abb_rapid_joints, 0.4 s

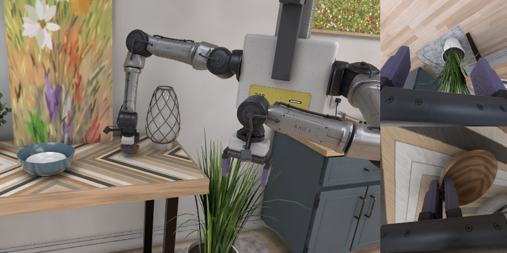R joints 17 100 -91 107 64 -37 87, 68 -632 787, -29 -17 -94, -82 -46 34, 8. L joints 75 18 -82 106 77 -97 86, 449 2 999, 0 0 -100, 0 -100 0, 94. Torso joints 371. Base. Camera 1214 171 1367, -87 -38 -31, -43 90 8
T_ROB_R: MoveAbsJ [17.4,100.4,-91.4,107.0,63.7,-37.1,87.1], vmax, fine, tool0;
T_ROB_R: g_MoveTo 8.3;
T_ROB_L: MoveAbsJ [75.0,18.3,-81.8,105.8,77.2,-97.0,85.7], vmax, fine, tool0;
T_ROB_L: g_MoveTo 94.0;
Set_torso [371.2];
Set_base [0.0,0.0,0.0];

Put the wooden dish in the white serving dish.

T_ROB_R: MoveAbsJ [17.5,101.9,-90.8,108.2,64.5,-37.6,86.4], vmax, fine, tool0;
T_ROB_R: g_MoveTo 0.0;
T_ROB_L: MoveAbsJ [75.0,18.2,-81.8,105.8,77.2,-97.0,85.7], vmax, fine, tool0;
Set_base [-0.1,0.1,0.0];
